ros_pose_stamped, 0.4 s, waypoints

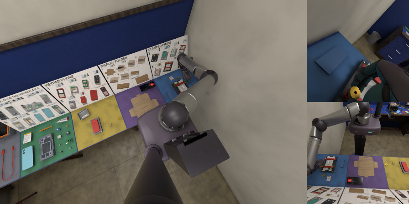R 393 -385 59, -4 0 -100, -98 -21 4, 17, tips 15 30 124, 24 63 125, 7 60 125, -10 43 56, -22 41 51. Base. Camera -6 130 932, 33 -14 -93, -39 -92 0
pose: {position: {x: 0.3932, y: -0.3855, z: 0.0587}, orientation: {x: 0.777, y: -0.629, z: -0.014, w: 0.012}}
gripper: {position: 0.0166}
thumb: {thumb_x: 0.0154, thumb_y: 0.0299, thumb_z: 0.1238}
index: {index_x: 0.0243, index_y: 0.0626, index_z: 0.1250}
middle: {middle_x: 0.0066, middle_y: 0.0604, middle_z: 0.1252}
ring: {ring_x: -0.0101, ring_y: 0.0427, ring_z: 0.0557}
little: {little_x: -0.0219, little_y: 0.0415, little_z: 0.0509}
base: {forward: 0.0000, left: 0.0000, turn_left: 0.000}

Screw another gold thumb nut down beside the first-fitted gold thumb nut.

pose: {position: {x: 0.3956, y: -0.3883, z: 0.0589}, orientation: {x: 0.395, y: -0.919, z: -0.015, w: 0.007}}
gripper: {position: 0.0018}
thumb: {thumb_x: 0.0192, thumb_y: 0.0454, thumb_z: 0.1189}
index: {index_x: 0.0224, index_y: 0.0527, index_z: 0.1220}
middle: {middle_x: 0.0057, middle_y: 0.0531, middle_z: 0.1221}
ring: {ring_x: -0.0103, ring_y: 0.0429, ring_z: 0.0553}
little: {little_x: -0.0212, little_y: 0.0406, little_z: 0.0516}
base: {forward: -0.0001, left: 0.0000, turn_left: 0.000}
